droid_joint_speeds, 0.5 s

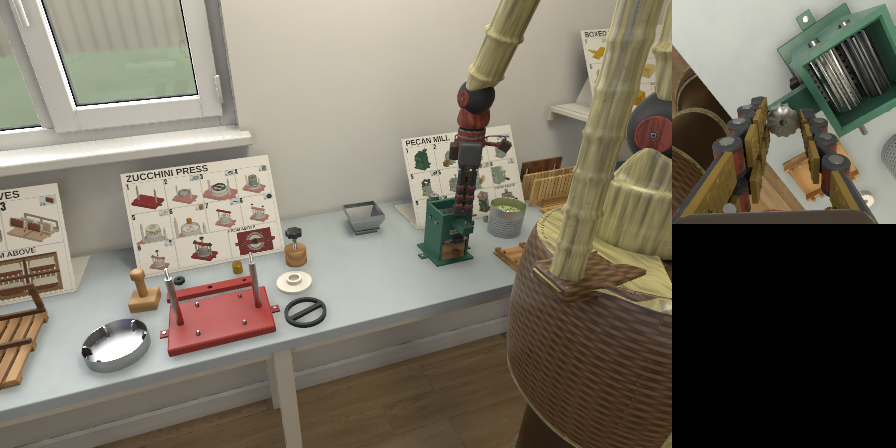R joints -15 4 43 109 0 23 -49, 431 111 197, 0 0 -100, 90 -43 0, 27. Torso joints 415. Base. Camera -458 631 690, 86 -18 -48, -22 -98 -4

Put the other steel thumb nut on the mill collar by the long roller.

[0.01, 0.00, 0.01, 0.00, 0.02, -0.02, -0.03, 0.88, 0.000, 0.000, 0.000, 0.000]
